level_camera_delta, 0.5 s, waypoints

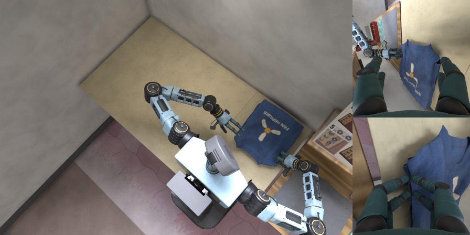R 444 1671 314, -41 83 38, -61 -56 56, 2, tips 19 -11 128, 19 7 127, -19 9 128, -19 -8 128. L 178 1529 450, 59 61 -52, -47 79 40, 112, tips 19 66 131, 19 -66 131, -19 -66 131, -19 66 131. Base. Camera 1700, -9 94 33, 100 9 0

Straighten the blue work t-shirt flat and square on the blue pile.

R497497502494500494498t500513495i500483492m500480490r500519490 L500500500t500499500i500501500m500500500r500500500 B500500500
